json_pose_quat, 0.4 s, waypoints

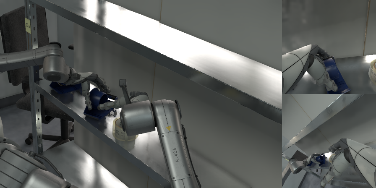R 490 -78 266, -3 93 -37, 100 -1 -9, 104, tips 9 -10 133, 25 112 135, 7 113 135, -11 113 131. L 677 262 66, 33 -32 -89, -92 -33 -23, 99, tips 9 6 134, 25 -109 135, 6 -109 135, -11 -109 131. Camera -201 -892 849, 61 64 -46, 74 -66 7
{"right": {"position": [0.490, -0.078, 0.266], "rotation": [0.421, -0.606, -0.564, -0.370], "gripper": 0.104, "thumb": [0.009, -0.010, 0.133], "index": [0.025, 0.112, 0.135], "middle": [0.007, 0.113, 0.135], "ring": [-0.011, 0.113, 0.131]}, "left": {"position": [0.677, 0.262, 0.066], "rotation": [0.030, 0.779, -0.579, 0.237], "gripper": 0.099, "thumb": [0.009, 0.006, 0.134], "index": [0.025, -0.109, 0.135], "middle": [0.006, -0.109, 0.135], "ring": [-0.011, -0.109, 0.131]}}

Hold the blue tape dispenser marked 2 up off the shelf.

{"right": {"position": [0.496, -0.073, 0.252], "rotation": [0.455, -0.584, -0.584, -0.333]}, "left": {"gripper": 0.083, "thumb": [0.011, -0.003, 0.134], "index": [0.024, -0.100, 0.135], "middle": [0.006, -0.100, 0.135], "ring": [-0.011, -0.101, 0.131]}}
